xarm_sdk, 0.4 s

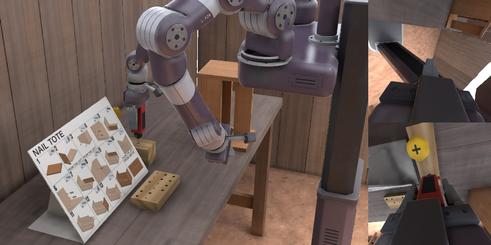R 554 -94 915, 2 0 -100, 2 -100 0, 64. L 146 173 1007, -5 -76 -64, 4 -65 76, 0. Base. Camera -185 1350 1663, 33 -84 -42, -93 -36 0
right.set_servo_cartesian([554.4, -94.1, 915.4, -179.8, -1.2, 1.2])
right.set_gripper_position(580)
left.set_servo_cartesian([146.1, 172.7, 1007.0, 130.2, 3.6, -0.7])
left.set_gripper_position(0)
base.move(0.0, 0.0, 0.0)

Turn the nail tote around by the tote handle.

right.set_servo_cartesian([554.2, -93.9, 951.0, -179.8, -1.1, 1.2])
left.set_servo_cartesian([146.2, 172.7, 1007.0, 130.2, 3.7, -0.7])
